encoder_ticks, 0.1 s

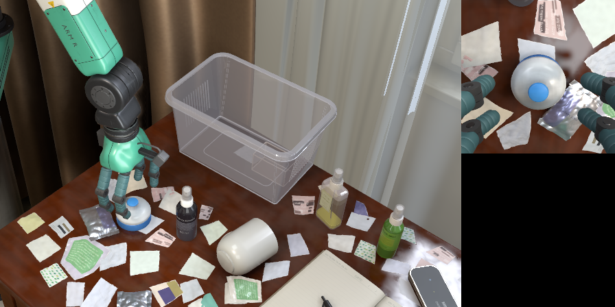R joints -63 45 108 -1 23 97, 283 435 71, 4 6 -100, 84 -55 0, 75, tips 18 -45 147, 18 46 147, -18 46 147, -18 -46 147. Torso joints 782. Camera 1154 497 1014, -71 10 -69, 9 99 5
1331,2555,3278,2040,2312,3151,75,18,-45,147,18,46,147,-18,46,147,-18,-46,147,782

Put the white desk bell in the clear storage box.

1331,2600,3276,2038,2269,3153,76,18,-46,147,18,46,147,-18,46,147,-18,-46,147,782
